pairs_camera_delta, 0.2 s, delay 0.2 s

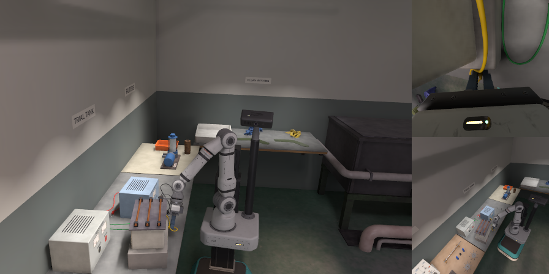R -184 488 1680, -16 99 -5, -11 3 99, 11. Base. Camera 1048, 4 -95 -31

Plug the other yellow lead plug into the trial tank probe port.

position x=+1 y=-1 z=+0 rotation rx=+0.0 ry=+0.1 rz=+0.1 grip=+10 | base forward=+0 left=+0 turn_left=+0.0
